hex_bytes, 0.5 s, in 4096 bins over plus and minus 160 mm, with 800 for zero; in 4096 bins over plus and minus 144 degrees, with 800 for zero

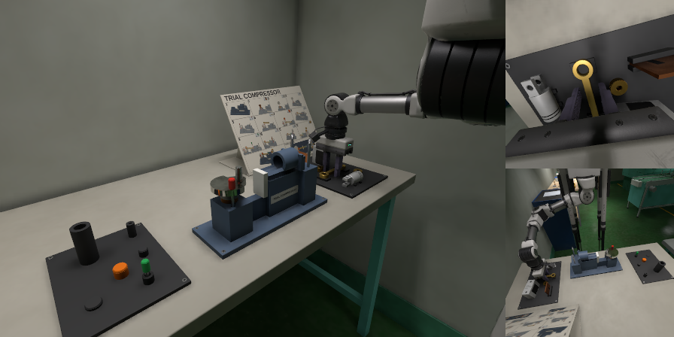R 260 366 860, 0 100 -1, -64 0 77, 33. Base. Camera 382, -1 38 93, 100 2 0

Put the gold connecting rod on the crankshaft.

801801806800800800FFF800800800
